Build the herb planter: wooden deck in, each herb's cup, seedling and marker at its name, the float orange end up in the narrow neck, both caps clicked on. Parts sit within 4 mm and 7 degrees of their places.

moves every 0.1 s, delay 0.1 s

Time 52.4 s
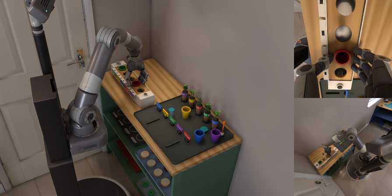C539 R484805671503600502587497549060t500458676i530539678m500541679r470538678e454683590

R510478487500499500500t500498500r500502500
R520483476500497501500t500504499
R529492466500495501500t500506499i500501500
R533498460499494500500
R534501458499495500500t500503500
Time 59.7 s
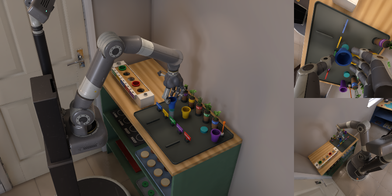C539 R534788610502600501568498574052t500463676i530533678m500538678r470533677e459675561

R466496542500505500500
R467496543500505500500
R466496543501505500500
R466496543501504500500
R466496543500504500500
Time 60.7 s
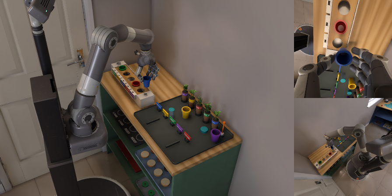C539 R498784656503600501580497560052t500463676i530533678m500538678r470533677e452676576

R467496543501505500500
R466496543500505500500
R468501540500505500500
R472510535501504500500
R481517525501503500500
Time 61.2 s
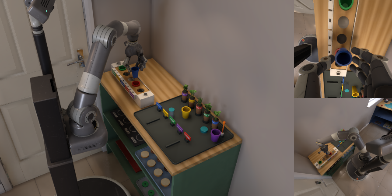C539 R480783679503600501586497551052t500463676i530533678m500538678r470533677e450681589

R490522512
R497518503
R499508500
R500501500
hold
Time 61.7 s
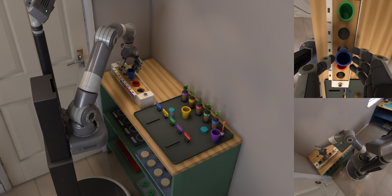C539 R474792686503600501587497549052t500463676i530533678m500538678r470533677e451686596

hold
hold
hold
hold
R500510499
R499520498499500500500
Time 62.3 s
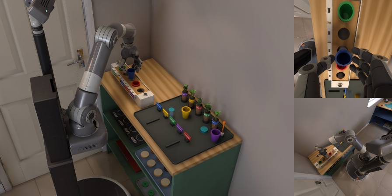C539 R474792686503600502587497549052t500463676i530533678m500538678r470533677e451685596

R499526498e509508507
R500526500e509508507
R501520500
R500513500
R499506499
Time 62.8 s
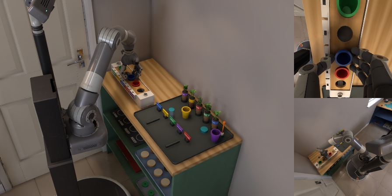C539 R474805686503600501587497549052t500463676i530533678m500538678r470533677e454689600

hold
hold
Rm500498500
Rt500499500m500499500
Rt500498500i500502500m500501500r500502500
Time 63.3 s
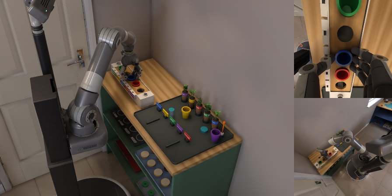C539 R474805686503600501587497549052t500464676i530533678m500539678r470533677e454690600

Rt500496500i500503500m500503500r500503500
Rt500495500i500505500m500504500r500505500
Rt500494500m500504500
Rt500493501i500503500m500501500r500503500
Rt500492501m500498500
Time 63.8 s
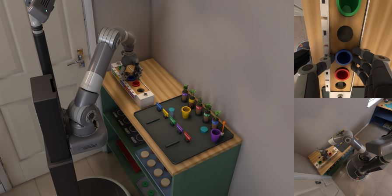C539 R474805686503600501587497549057t500462676i530538678m500543678r470538677e454690600

Rt500492501
Rt500491501
R499501499t500491501
Rt500490501
Rt500490501
Rt500489501
Rt500489501
Rt500489501
Rt500488501
hold
Rt500488501
R497495498t500487501
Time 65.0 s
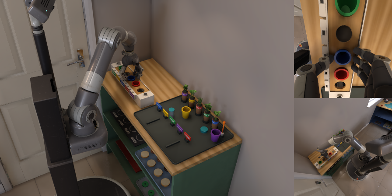C539 R475805686503600501587497549058t500459675i530539678m500541678r470539677e455690600

R498484498
R503478493500501501500i500501500
R514478485500503500500t500503500r500501500
R525484476500506500500t500508500
R532490468499508500500i500501501r500502501
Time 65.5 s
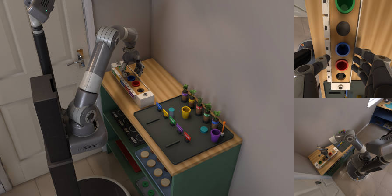C539 R478796681503600501589497546068t500450676i530539678m500541678r470539677e453686595

R536494464499508500500t500506500
R537495463500509501500t500503499i500501500
R537495462500509501500
R537495462500509500500
R537495463500509500500
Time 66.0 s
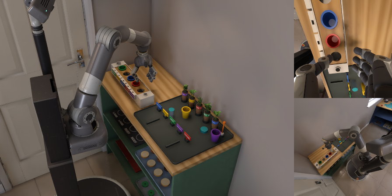C539 R498793661502600501595498531061t500457676i530540678m500541678r470541678e455680584

R536495463499509500500
R537495463499509500500
R536495463500509500500
R537495462500509500500
R537495462499508500500
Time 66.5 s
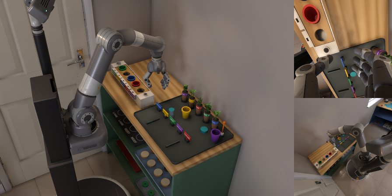C539 R520790638502600500599498512061t500457676i530540678m500541678r470541678e459678573

R537495463499508500500
R536495464500509499500
R537496463500509499500
R537495462500509500500
R537495462500509500500
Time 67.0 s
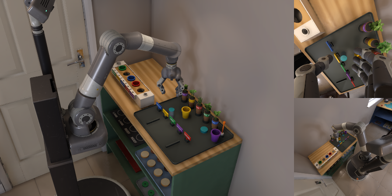C539 R539788620502600500600498497061t500457676i530540678m500541678r470541678e463678569

R536496462500509500500
R536495463499509500500
R537495463499509500500
R537496463500509500500
R536496462500509499500
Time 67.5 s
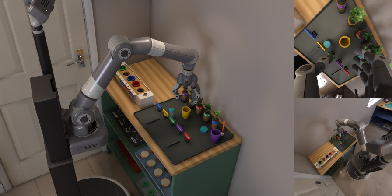C539 R561785597501600499597499478061t500457676i530540678m500541678r470541678e473683563

R537495463500508499500
R537495463500509500500e522515488
R537496463500509500500
R536495463500509499500
R535497464500510499500
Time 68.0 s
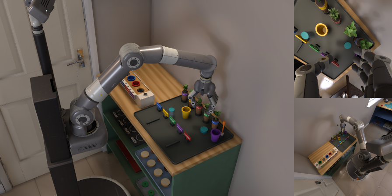C539 R580782578501600499593499463061t500457676i530540678m500541678r470541678e483690559

R532500467500512500500
R529508470500510500500
R525519475
R519528481499501499500
R512532489
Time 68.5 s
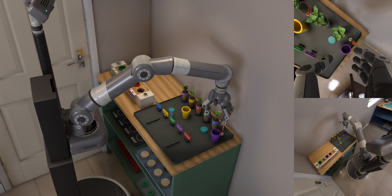C539 R596789561501600499586499449061t500457676i530541678m500541678r470541678e498706554

R505531496500500499500
R501527499
R500518500
R500508500
hold
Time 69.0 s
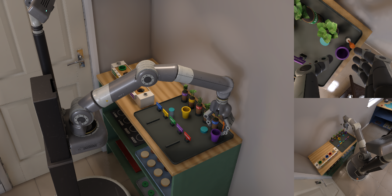C539 R598801560501600499586498449061t500457676i530540678m500541678r470541678e501710553

hold
hold
hold
R499509500t500495500i500505500m500504499r500505499
R499519500
R499523500m500504500r500504500
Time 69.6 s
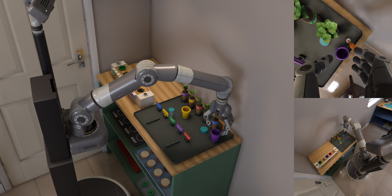C539 R598802560502600499586498449062t500456676i530541678m500542678r470542678e501710553

R499519499
R499510499
hold
R500500500
hold
Rt500504500i500496500m500496500r500496500
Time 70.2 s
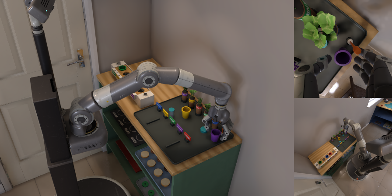C539 R597811559501600499586498449069t500453676i530545678m500546678r470546678e502712553

Rt500511500i500489500m500489500r500489500
Rt500503500i500498500m500498500r500498500
Rt500502500i500498500m500498500r500498500
Rt500501500i500499500m500499500r500499500
Rt500504500i500497500m500496500r500496500
Rt500503500i500497500
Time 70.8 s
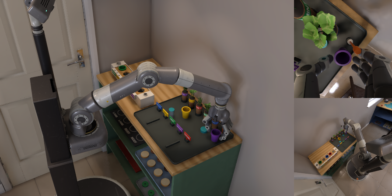C539 R597811559501600499586498449056t500459676i530539678m500539678r470539678e502712553

Rt500501500i500499500m500499500r500499500
Rt500505499i500497499m500497499r500497499
Rt500509498i500495499m500495499r500495499
Rt500510498i500495499m500494499r500495499
hold
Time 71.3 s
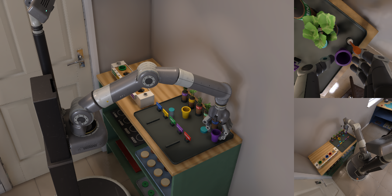C539 R597811559501600499586498449051t500464675i530534677m500538678r470534677e502712553

Rt500508499i500497500m500491499r500497500
Ri500497500m500490498r500497500
hold
R500498500t500504500i500499500m500492499r500499500
R500489500t500502500i500501501m500493499r500501500
R500477500t500501500i500502501m500494499r500502501
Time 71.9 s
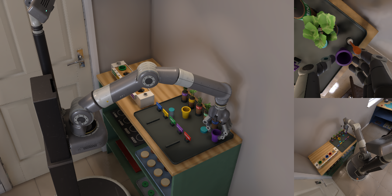C539 R597810559501600499586498449050t500465675i530530677m500538678r470530677e502712553

R499462501i500502501r500503501
R497453502i500502500m500495499
R491451508t500501500
R483457516500499500500
R475470523500494500500t500501500r500501500
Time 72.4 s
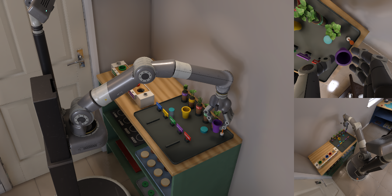C539 R596790561502600499586498449051t500463676i530533678m500538678r470533678e497704554

R470483527500489501500
R466494531500487501500
R463500534500488500500e473476504
R460502535500489500500t500502499m500495499
R460501534500489501500t500503499
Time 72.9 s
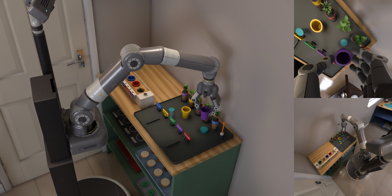C539 R579782576503600500594497466052t500462676i530533678m500537678r470534678e483690557

R461502535500489501500r500499499
R461502536500489500500t500505499i500499500m500494500
R460501535500489500500t500506499i500498500r500498500
R460501535500489501500t500507499m500493499
R461502535500489501500t500506499m500494499r500499500
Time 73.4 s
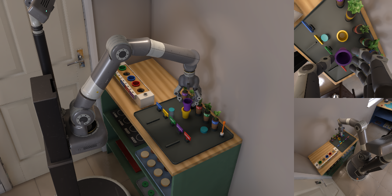C539 R554782598503600500599497489051t500463676i530532678m500537679r470532678e466679561

R462502535500489500500t500504499
R461502535500489500500t500502500i500501500m500495499r500501500
R460502535500489500500
R461502535500489500500t500501500
R461501535500489501500i500501500m500496499r500501500
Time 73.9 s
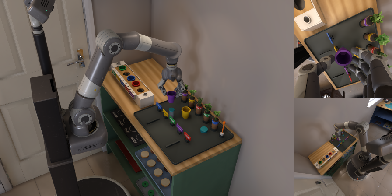C539 R535784616504600500600496508051t500463676i530532678m500537679r470532678e458675564

R461501535500489501500i500501500r500501500
R461502535500490500500
R461502535501490500500i500501500r500501500
R460502535501489500500
R461502534500489500500
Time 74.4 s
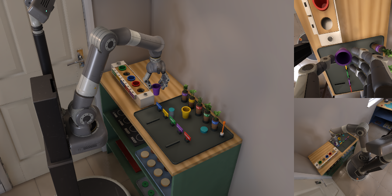C539 R513785635503600501596496528051t500462676i530533678m500537679r470533678e451673568

R462502534500489501500
R467503530500490501500
R473505524500491500500t500503499m500495499
R483512515501495500500i500499500
R491517508r500499500
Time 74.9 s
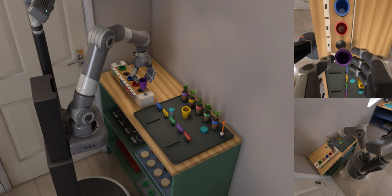C539 R494787652503600501588497547051t500462676i530533678m500537679r470534678e449674574

R497512502t500504499
Rm500494499
hold
Rm500495499
hold
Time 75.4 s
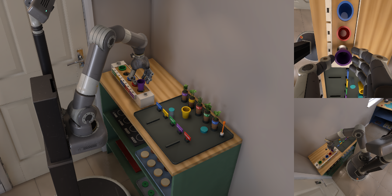C539 R491791654503600502588496548051t500463676i530533678m500537678r470533678e450675576

Rt500503499
R500500500m500496499
hold
R500502500m500495499
R500510500t500505499i500499500m500494499r500499500
R500519500500500501500m500493499
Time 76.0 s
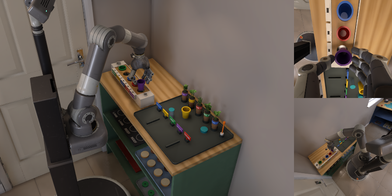C539 R492792654503600502588496548051t500463676i530533678m500537678r470533678e450675576

R501525500
R501526499m500494499
R499521499m500495499
R499513500t500503500
R500506500i500501500r500501500
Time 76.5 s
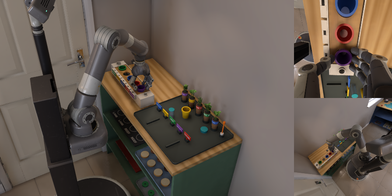C539 R492805654502600502588497548051t500463676i530532678m500537678r470532678e455679580

hold
R500501499500500501500m500496499
Rt500502500r500502501
hold
Rm500497500
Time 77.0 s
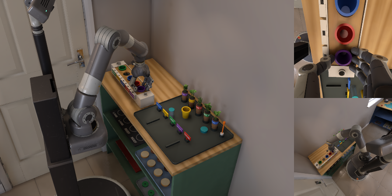C539 R492805654502600502588497548051t500462676i530533678m500537678r470532677e455679580

Rt500501500m500499500r500501500
Rt500499500i500501500m500501500
Rt500498500i500502500m500502500r500502500
Rt500497500i500504500m500504500r500504500
Rt500495500i500505500m500504500r500506501
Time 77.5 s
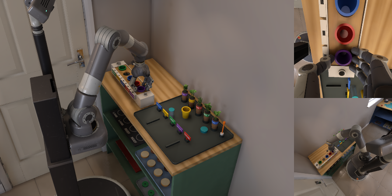C539 R492805654502600502588497548054t500461676i530534678m500539678r470532677e455679580

Rm500502500
Rt500495500r500506501
Rt500495500
Rt500495500r500505501
Rt500494500r500505501
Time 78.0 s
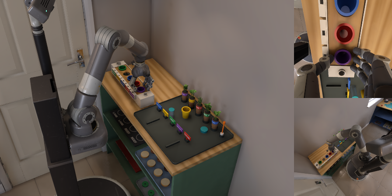C539 R492805654502600502588497548058t500459676i530538678m500541678r470536677e455679580

hold
Rt500494500
hold
Rt500494501
R499499499t500493501
R500490499
R501480498r500499500
R508476494500504500500t500499500i500502500m500499500r500499500
R515481490500508500500t500503500
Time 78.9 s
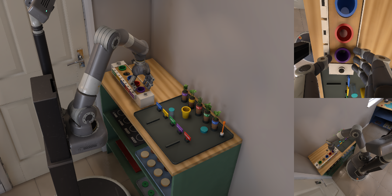C539 R492801654502600502588498548065t500453676i530538678m500541678r470540678e454678579

R524488485500513500500t500504500r500501500
R530493480500517500500t500504500
R532495479500518501500
R533495478500519500500
R533496478499519500500e510502494
